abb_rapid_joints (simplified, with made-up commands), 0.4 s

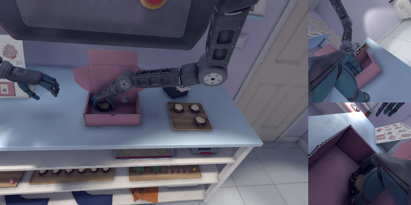R joints 14 22 -74 88 23 -30 -23, 291 57 19, 22 1 -98, 9 100 3, 64, tips 14 7 124, 24 86 125, 6 87 125, -10 43 56. L joints -42 35 11 112 -86 73 69, 218 274 153, 13 -32 -94, 6 95 -31, 62, tips 15 -8 125, 21 -86 126, 4 -86 125, -13 -86 122. Torso joints 720. Base. Camera -376 -10 624, 74 -21 -64, -16 -98 13
T_ROB_R: MoveAbsJ [13.5,22.4,-74.1,87.5,22.7,-30.3,-22.9], v10, fine, tool0;
T_ROB_R: g_MoveTo 64.5;
T_ROB_R: Set_thumb [13.9,7.0,124.2];
T_ROB_R: Set_index [23.9,86.0,125.5];
T_ROB_R: Set_middle [6.1,86.9,125.1];
T_ROB_R: Set_ring [-10.0,43.5,55.6];
T_ROB_L: MoveAbsJ [-42.1,34.9,11.3,111.7,-86.0,73.1,69.1], v10, fine, tool0;
T_ROB_L: g_MoveTo 62.3;
T_ROB_L: Set_thumb [14.9,-8.2,124.6];
T_ROB_L: Set_index [20.7,-85.5,125.5];
T_ROB_L: Set_middle [3.8,-85.5,125.2];
T_ROB_L: Set_ring [-12.7,-86.1,121.8];
Set_torso [719.7];
Set_base [0.0,0.0,0.0];

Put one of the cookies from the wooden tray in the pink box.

T_ROB_R: MoveAbsJ [13.5,22.3,-74.1,87.3,22.7,-30.2,-22.9], v10, fine, tool0;
T_ROB_R: g_MoveTo 80.1;
T_ROB_R: Set_thumb [15.4,-2.1,124.3];
T_ROB_R: Set_index [23.9,93.6,125.5];
T_ROB_R: Set_middle [6.1,92.6,125.2];
T_ROB_R: Set_ring [-10.0,40.1,63.3];
T_ROB_L: g_MoveTo 62.8;
T_ROB_L: Set_thumb [15.0,-7.9,124.6];
T_ROB_L: Set_index [20.7,-85.7,125.5];
T_ROB_L: Set_middle [3.8,-85.7,125.3];
T_ROB_L: Set_ring [-12.6,-86.3,121.8];
Set_base [-0.1,-0.2,0.0];
